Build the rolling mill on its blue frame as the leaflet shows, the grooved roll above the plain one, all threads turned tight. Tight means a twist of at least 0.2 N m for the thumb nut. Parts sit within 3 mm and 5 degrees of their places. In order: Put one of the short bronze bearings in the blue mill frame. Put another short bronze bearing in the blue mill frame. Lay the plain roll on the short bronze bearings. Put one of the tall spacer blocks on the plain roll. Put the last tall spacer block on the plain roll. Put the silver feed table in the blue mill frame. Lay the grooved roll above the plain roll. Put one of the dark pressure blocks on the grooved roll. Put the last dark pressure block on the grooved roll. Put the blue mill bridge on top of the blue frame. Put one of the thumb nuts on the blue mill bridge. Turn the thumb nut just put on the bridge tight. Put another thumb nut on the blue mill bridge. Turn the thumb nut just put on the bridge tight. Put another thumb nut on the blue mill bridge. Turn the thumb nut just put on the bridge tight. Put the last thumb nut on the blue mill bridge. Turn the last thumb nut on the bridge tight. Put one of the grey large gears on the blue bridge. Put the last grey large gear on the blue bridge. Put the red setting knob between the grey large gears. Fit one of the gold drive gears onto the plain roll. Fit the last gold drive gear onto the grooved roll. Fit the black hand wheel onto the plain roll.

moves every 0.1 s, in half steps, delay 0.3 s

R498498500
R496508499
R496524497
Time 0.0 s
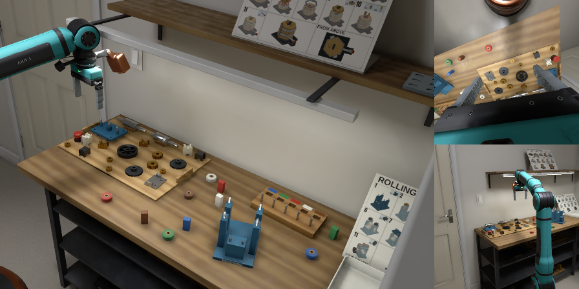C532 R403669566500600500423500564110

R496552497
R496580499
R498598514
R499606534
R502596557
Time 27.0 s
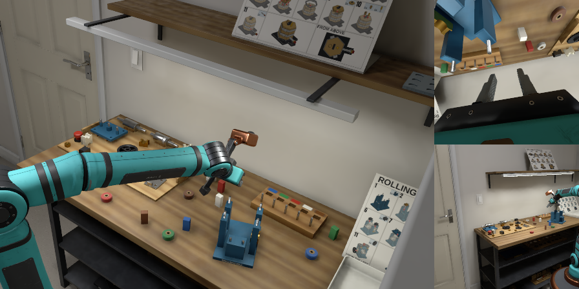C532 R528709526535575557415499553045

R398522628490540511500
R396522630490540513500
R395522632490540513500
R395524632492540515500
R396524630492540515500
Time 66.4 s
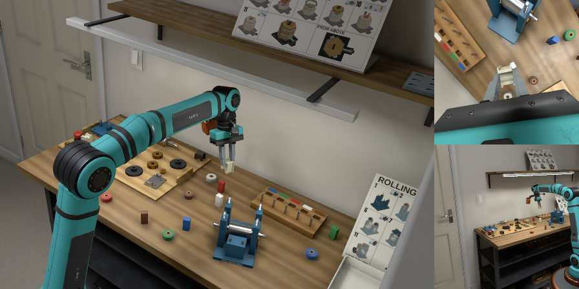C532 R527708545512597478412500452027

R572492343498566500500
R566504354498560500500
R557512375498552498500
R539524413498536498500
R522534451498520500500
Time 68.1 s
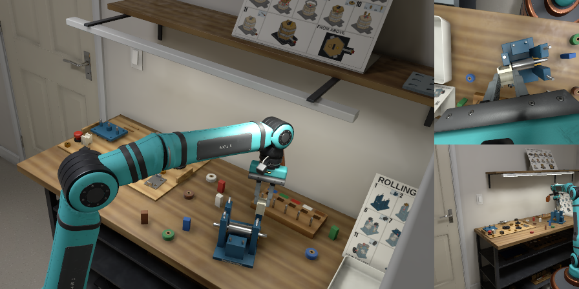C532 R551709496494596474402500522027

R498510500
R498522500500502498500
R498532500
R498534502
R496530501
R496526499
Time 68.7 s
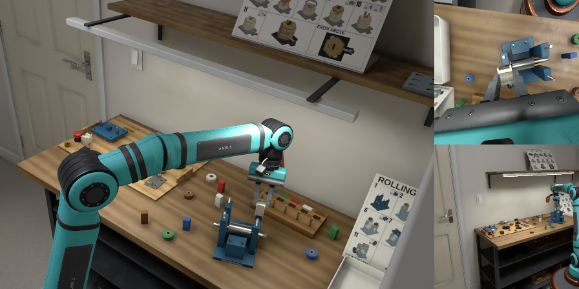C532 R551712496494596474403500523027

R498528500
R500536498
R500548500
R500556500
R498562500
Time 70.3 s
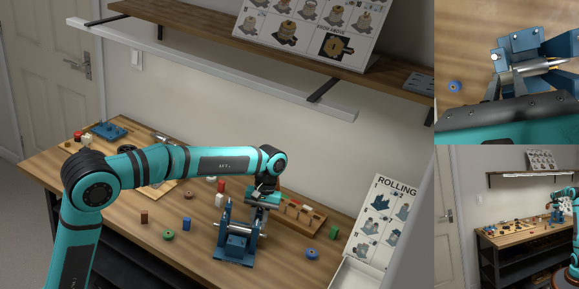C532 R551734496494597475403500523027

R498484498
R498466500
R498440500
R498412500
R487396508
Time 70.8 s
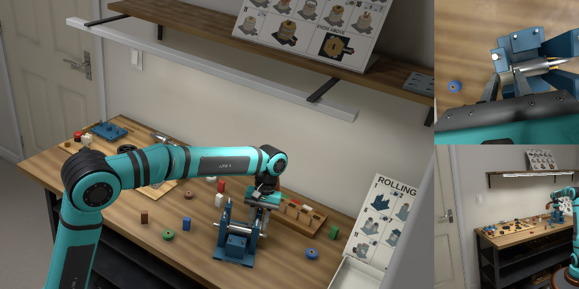C532 R551734496494597475403500523036

R468388524502502498500
R436404549506502499500
R402432574509504497500
R377460595510506498500
R363476607510508498500
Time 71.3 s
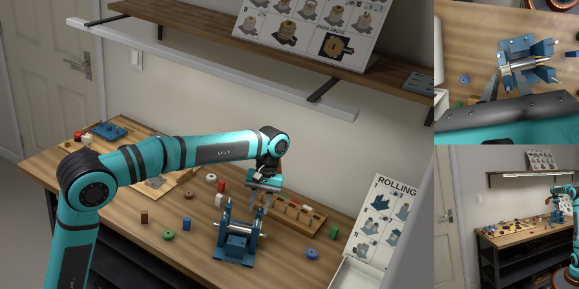C532 R549716498494597475403500523036

R358486610512508498500
R358492612512508498500
R356498610512506498500
R358502612512506498500
R356508612513506496500
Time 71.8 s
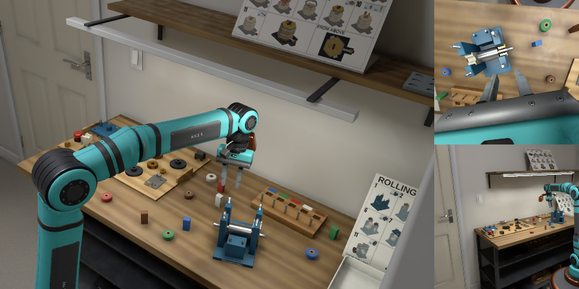C532 R524708518496598482404501527036

R358512612515508496500
R358514612514508498500
R358516610514508498500
R358516610512508498500
R358516610513508496500
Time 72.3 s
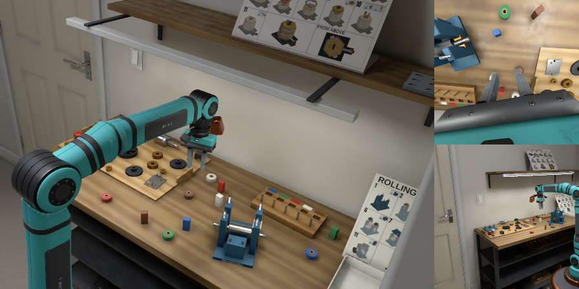C532 R495710540498600490405501532036

R358518610513508496500
R358518612513506496500
R358518612512506498500
R360516611512506498500
R360516611514508498500
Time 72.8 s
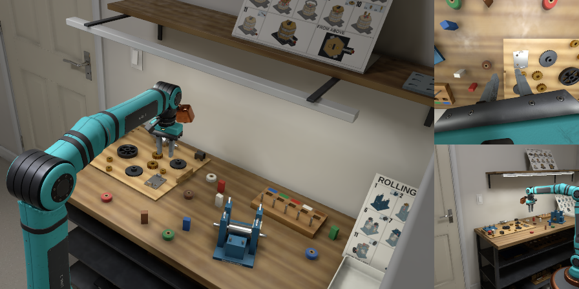C532 R466713563501600498407501537036

R360516611515508496500
R360518611513508496500
R360518611513506496500
R360522611513506496500
R360524611513506496500
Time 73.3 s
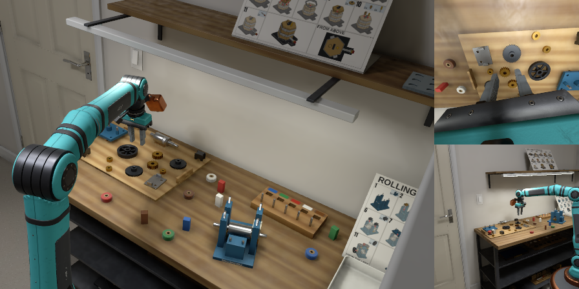C532 R438717585504600507409501541036

R362532609513508496500
R362536609513508496500
R364542609513506496500
R365544607511506496500
R371548604511506496500
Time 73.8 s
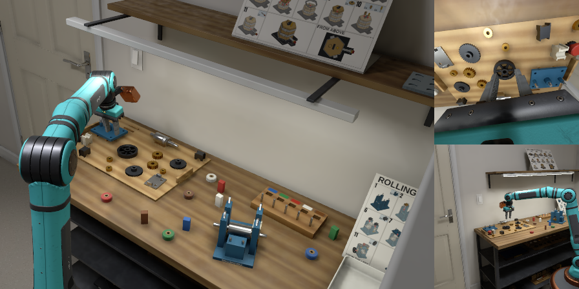C532 R410722607509599514411501546036

R381550593510506498500
R406552573509504497500
R443552544
R475544521
hold
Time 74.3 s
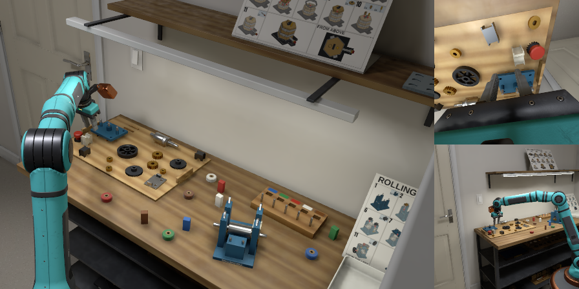C532 R383731628513597520413501550036

hold
hold
hold
hold
hold
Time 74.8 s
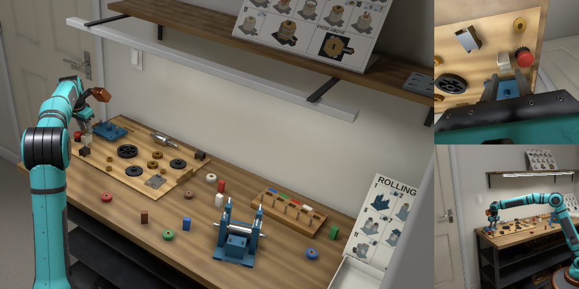C532 R378738632513597522414500550036

hold
R501498496
R503496494
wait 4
R500516498
R498536498
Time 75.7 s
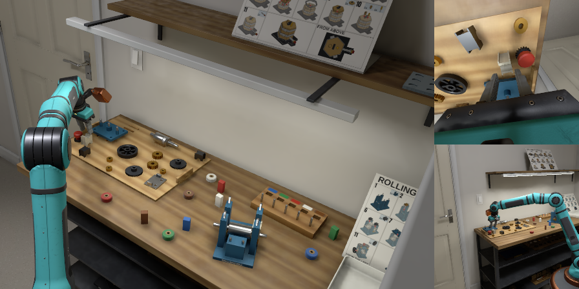C532 R378738632513597522414500550036

R498546498
R498542498
R500526498502500500500
R501512496502500500465
hold
hold
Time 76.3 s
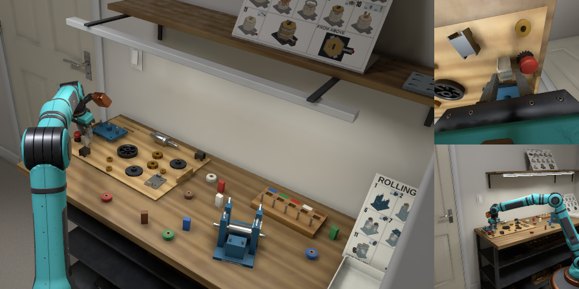C532 R378745632513597522414500550036

hold
R500494498
R500478498
R505458497
R520432485
R543416468
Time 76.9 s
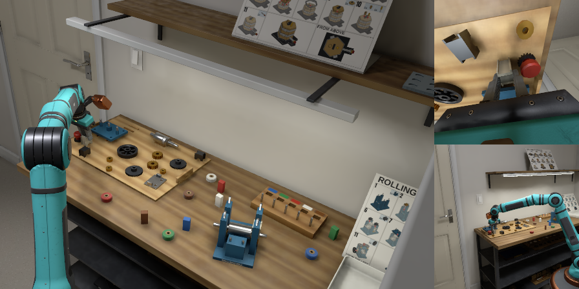C532 R378747632513597523414500550027

R575418442500498500500
R601430418500496500500
R620448403500494500500
R625458393500494500500
R627464392500494498500
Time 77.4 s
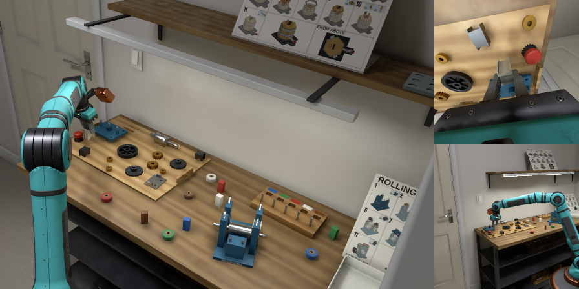C532 R384735628513597523413500550027

R628464390498494498500
R630464390498492498500
R630464390500492500500
R630466390500492500500
R628466388500494498500
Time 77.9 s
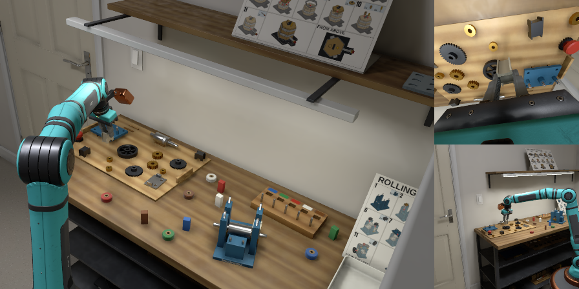C532 R409726608512596523411500546027

R628466388498494498500
R628466390498494498500
R630466390500492500500
R628466390500492500500
R628468388500492498500
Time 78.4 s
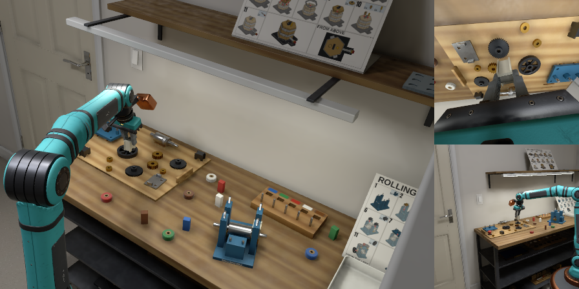C532 R436720586510597524409499541027

R626468385500494498500
R626470385498494498500
R627472383498494498500
R625474383498492498500
R623476381498492498500
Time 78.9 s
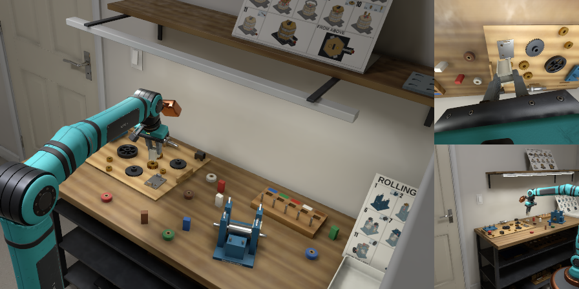C532 R462714564509596525407499536027

R621478380498492500500
R621480379498492500500
R621482379500492498500
R621482377500492498500
R620482376498494498500
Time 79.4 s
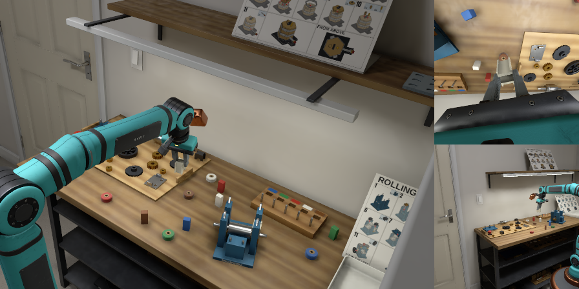C532 R488709541508597525405499531027

R619484378498494500500
R610488387498494500500
R598494399498494498500
R567512429
R538526459
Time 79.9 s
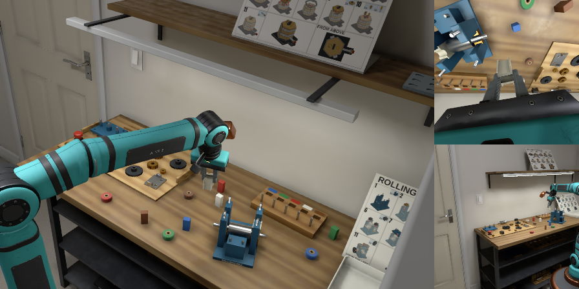C532 R512706517506596526403499526027

R515526484498498500500
hold
hold
hold
hold
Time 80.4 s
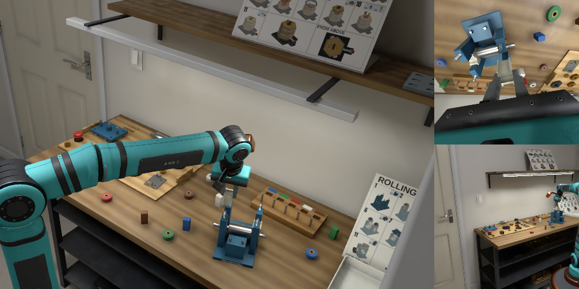C532 R526708503506596526403500523027

hold
hold
R498498502
R496498501
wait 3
R498510500
R498522500
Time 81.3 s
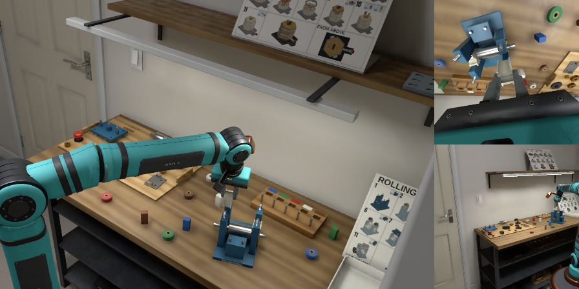C532 R526709503506597525403500522027

R498532500
R498534498
R498530498
R498526498
R496528499
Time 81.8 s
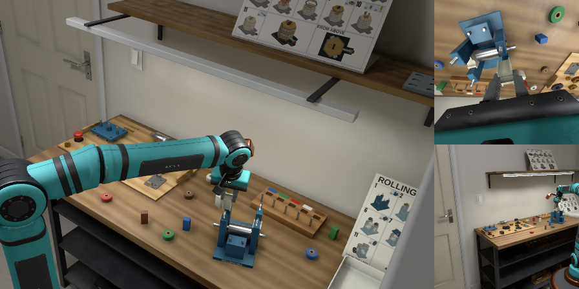C532 R526713504506597525403500522027

R496538499
R494548501
R496556501
R496562499
R496562499
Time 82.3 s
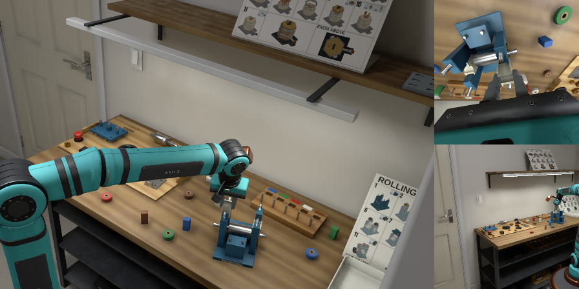C532 R526720503506597525403500523027

R496554499
R496538501
R496522499
hold
hold
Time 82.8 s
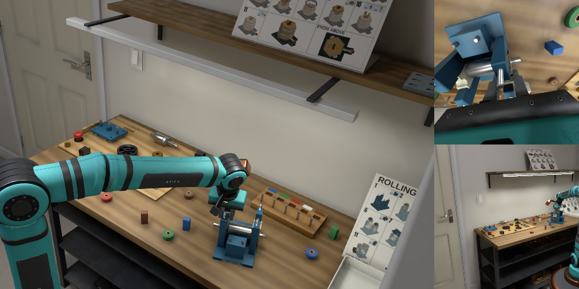C532 R526732503506597525403500523027

hold
hold
R496498501500500500510
R496498501500500500509
hold
hold
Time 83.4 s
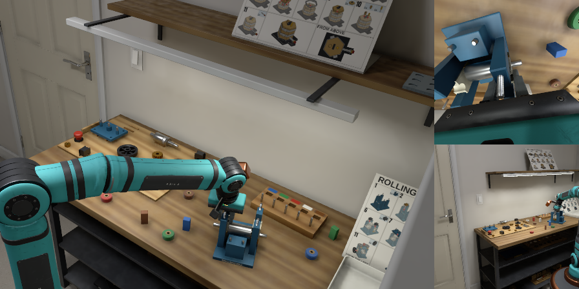C532 R526734503506597525403500523027

R498488500
R498470500
R498444500
R498416500
R491396505500496500500
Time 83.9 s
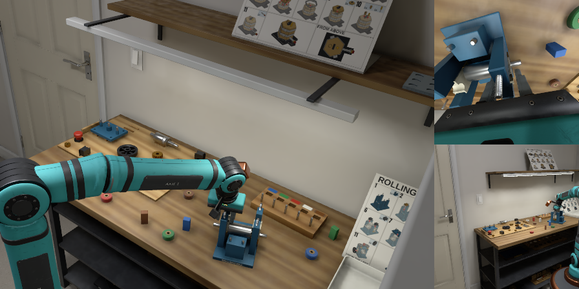C532 R525734504506597525403500523036

R481386517498490500500
R455400542496476501500
R426430576492458501500
R400466600488444502540
R386500616488434500540
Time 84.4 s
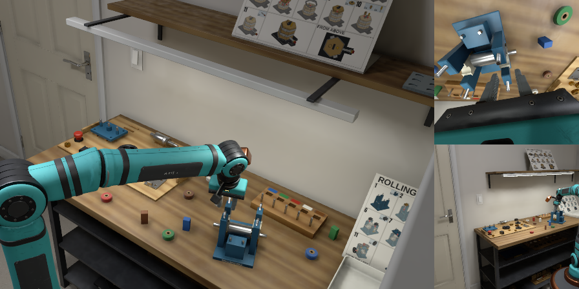C532 R524718504506597525402500521036

R381522620488432500540
R383538620488432498530
R383546618488432498500
R385550618488432496500
R385552618488432496500
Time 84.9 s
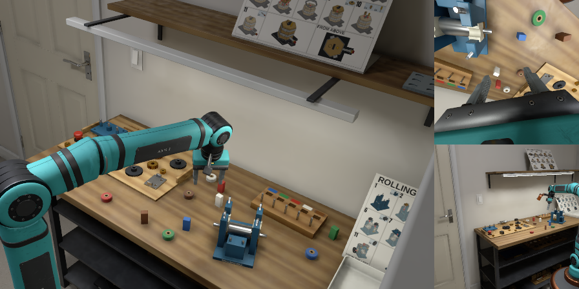C532 R506711523498598518401501484079

R387556619489432494500
R390566617491434495500
R394576612493438493500
R406586599493444493500
R421588585495452493500
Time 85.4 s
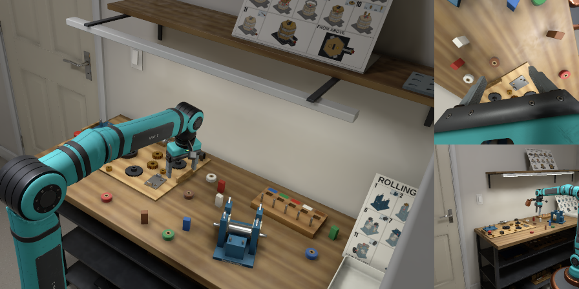C532 R483721547496600507420500440091

R440584562497464495500
R464572537498478498500
R484550516
R493528503
hold
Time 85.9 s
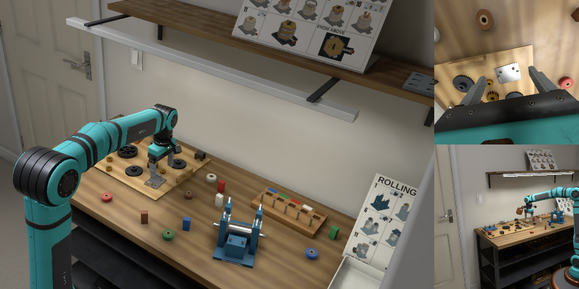C532 R465738567500600500448500415091

hold
hold
hold
hold
hold
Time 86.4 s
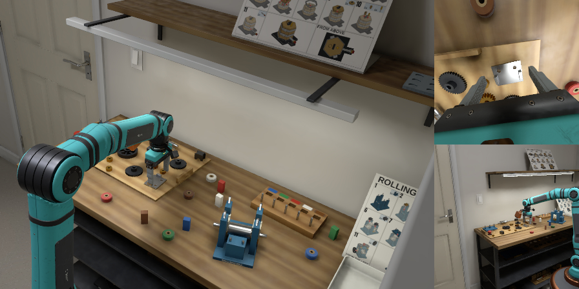C532 R463745569500600500452500412091

R503498496
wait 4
R498508498
R498520498
R498532498
R498538498
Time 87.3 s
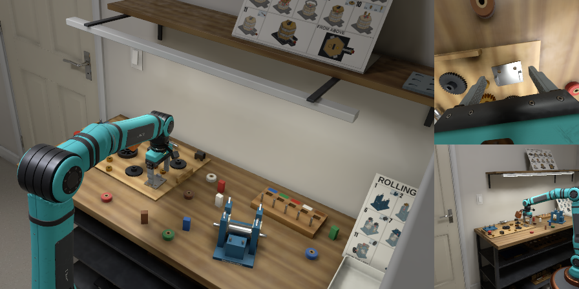C532 R463745569500600500452500412091

R498534498
R498526498
R500514498
R500506498502498500460
R500500498502500500460
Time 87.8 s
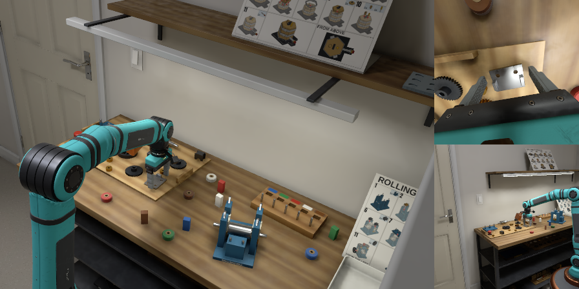C532 R463751569500600500452500412091

R500498498500500500460
R500498498500500500490
R500496498500500500490
R500480498500500500490
R501462494
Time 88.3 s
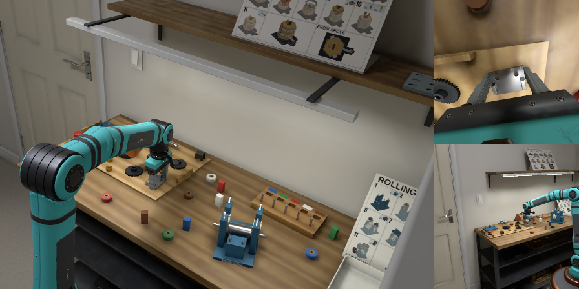C532 R463753569500600500452500412072

R513438482502506500500
R528420462502516500500
R550408435502528500500
R568406413500536500500
R582408395500542500500
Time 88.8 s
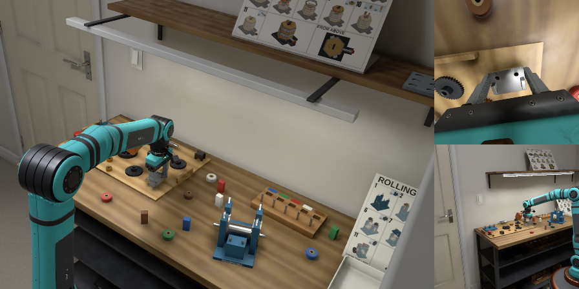C532 R464747568500600500450500413072

R589414388498546500500
R592420382498548500500
R595426381498550500500
R595432379500550500500
R595434379500552498500
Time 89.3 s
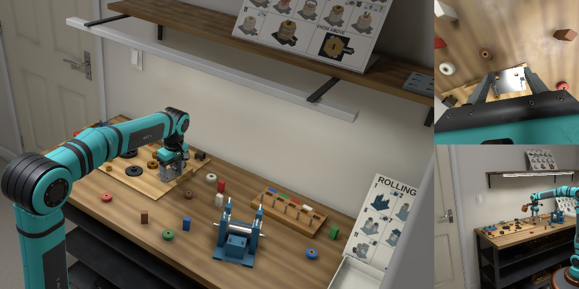C532 R479729550499600501429500429072

R595434379498550498500
R595434379498550498500
R595434377498550500500
R597434377498552500500
R597446375498552500500
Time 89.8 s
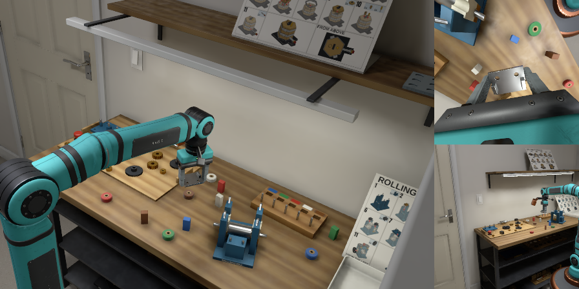C532 R498716526499600501409500459072

R599462375498552498500
R600492373498552498500
R597520377498552498500
R585544389498546498500
R570554409498538498500
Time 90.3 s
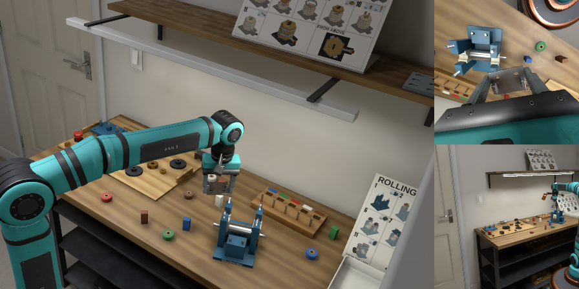C532 R518706501499600501400499494072

R545554440498524500500
R525548467498514500500
R508534487
hold
hold
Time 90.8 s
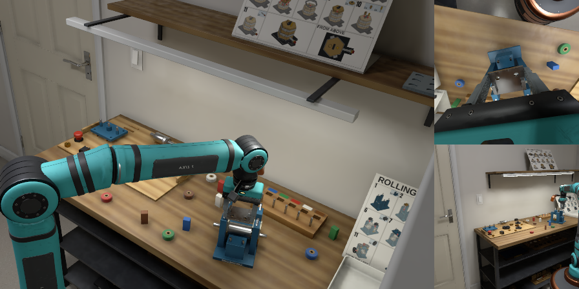C532 R534715483500600501402499521072

R498498500
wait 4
R496496501
R494496501
hold
hold
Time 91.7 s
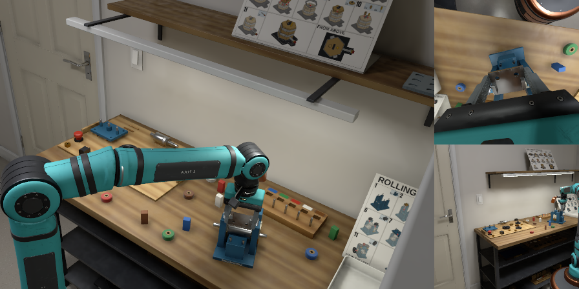C532 R534718482500600500403500523072

hold
R498508500
R498520502
R498538502
R498548502
R498560500
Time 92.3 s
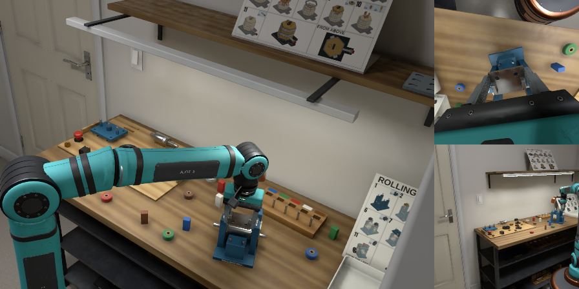C532 R534718482500600500403500523072

R498562500
R498554500
R498538500
R496526499
R498520500
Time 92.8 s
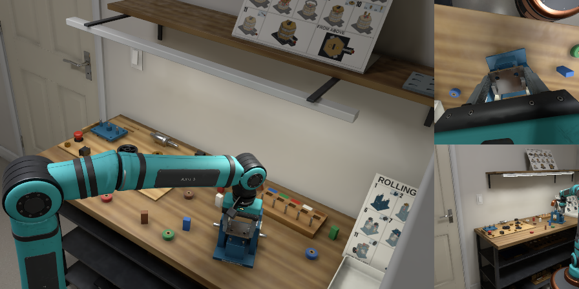C532 R534729482500600500403500523072

R498518500
R498518500
hold
hold
hold
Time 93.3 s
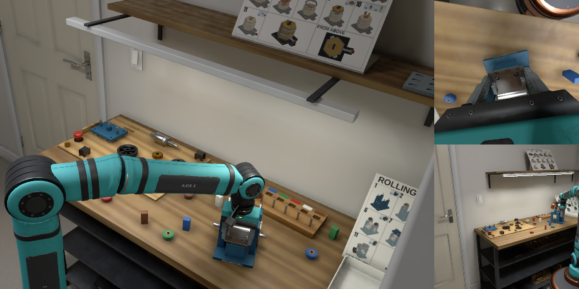C532 R534736482500600500403500523072

R498500500500500500510
R498500500500500500508
hold
hold
R498494500
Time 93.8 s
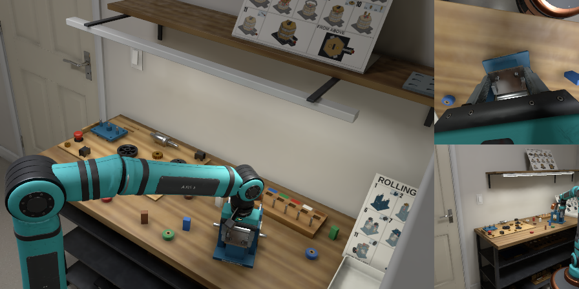C532 R534738482500600500403500523073

R498478500
R498458500
R498428500
R496404501
R495386505500498498500
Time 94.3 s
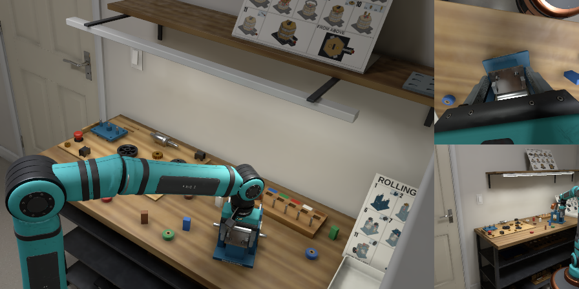C532 R534736482500600500403500523080

R489382517500496498500
R472402554500488498500
R453428598500478498500
R436456634500472498500
R429472649500468498480
